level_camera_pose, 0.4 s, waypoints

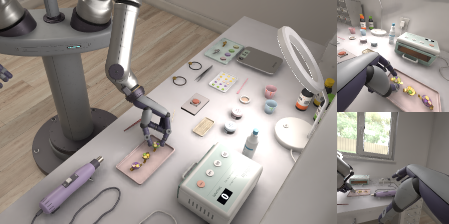R -437 617 727, 70 68 -20, 27 -51 -82, 106, tips 16 -12 136, 28 115 137, 6 116 138, -18 116 134. L -3 807 665, 2 75 -66, -99 -9 -13, 1, tips 16 -33 136, 24 -68 138, 5 -32 79, -11 -28 71. Camera 835, 3 71 70, 100 -4 0
R391654432570568480527449418106t500500500i500500500m500500500r500500500 L499702416502575434401491487001t500500500i500500500m500500500r500500500

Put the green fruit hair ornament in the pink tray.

L500704417502575434401491487000t502492498i499509497m500500501
